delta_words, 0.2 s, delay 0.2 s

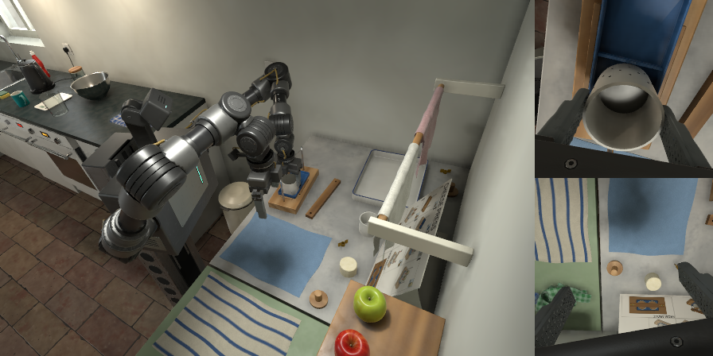R -88 630 629, 0 100 0, 29 0 96, 110. L -40 933 1020, 0 100 0, 89 0 -46, 71. Base. Camera 1026, -10 66 75, 99 14 0

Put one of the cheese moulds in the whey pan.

R right 0 L down 1 open 21
